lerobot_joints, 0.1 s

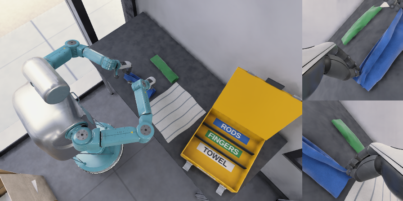R joints 81 34 -83 98 44 -67 59, 581 -113 72, 0 1 -100, 98 19 0, 0, tips 15 44 123, 23 53 125, 5 51 124. L joints 72 29 -77 106 32 -83 70, 538 86 61, 0 0 -100, -100 5 0, 0, tips 14 -41 124, 22 -50 126, 6 -50 126. Torso joints 264. Base. Camera 230 -642 1339, 21 33 -92, 77 -63 -4
{"right_j1.pos": 80.9, "right_j2.pos": 33.8, "right_j3.pos": -83.0, "right_j4.pos": 97.8, "right_j5.pos": 43.7, "right_j6.pos": -67.2, "right_j7.pos": 59.1, "right_grip.pos": 0, "right_thumb_x.pos": 15.3, "right_thumb_y.pos": 44.4, "right_thumb_z.pos": 122.6, "right_index_x.pos": 22.9, "right_index_y.pos": 53.1, "right_index_z.pos": 125.3, "right_middle_x.pos": 4.8, "right_middle_y.pos": 51.5, "right_middle_z.pos": 124.2, "left_j1.pos": 71.7, "left_j2.pos": 29.2, "left_j3.pos": -76.6, "left_j4.pos": 106.0, "left_j5.pos": 32.1, "left_j6.pos": -82.8, "left_j7.pos": 70.4, "left_grip.pos": 0, "left_thumb_x.pos": 13.8, "left_thumb_y.pos": -41.3, "left_thumb_z.pos": 124.3, "left_index_x.pos": 21.5, "left_index_y.pos": -50.0, "left_index_z.pos": 125.5, "left_middle_x.pos": 6.2, "left_middle_y.pos": -50.3, "left_middle_z.pos": 125.5, "t1.pos": 264.4, "forward.pos": 0.0, "left.pos": 0.0, "turn_left.pos": 0.0}

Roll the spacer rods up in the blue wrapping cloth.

{"right_j1.pos": 80.9, "right_j2.pos": 32.3, "right_j3.pos": -84.3, "right_j4.pos": 93.9, "right_j5.pos": 43.6, "right_j6.pos": -64.5, "right_j7.pos": 58.3, "right_grip.pos": 0, "right_thumb_x.pos": 18.7, "right_thumb_y.pos": 67.9, "right_thumb_z.pos": 110.6, "right_index_x.pos": 19.3, "right_index_y.pos": 35.5, "right_index_z.pos": 117.1, "right_middle_x.pos": 5.0, "right_middle_y.pos": 43.7, "right_middle_z.pos": 120.2, "left_j1.pos": 71.7, "left_j2.pos": 28.4, "left_j3.pos": -76.5, "left_j4.pos": 102.2, "left_j5.pos": 32.0, "left_j6.pos": -80.3, "left_j7.pos": 68.8, "left_grip.pos": 0, "left_thumb_x.pos": 18.7, "left_thumb_y.pos": -71.9, "left_thumb_z.pos": 109.4, "left_index_x.pos": 18.7, "left_index_y.pos": -29.6, "left_index_z.pos": 115.1, "left_middle_x.pos": 4.8, "left_middle_y.pos": -38.6, "left_middle_z.pos": 119.1, "t1.pos": 264.7, "forward.pos": 0.1, "left.pos": 0.1, "turn_left.pos": 0.0}
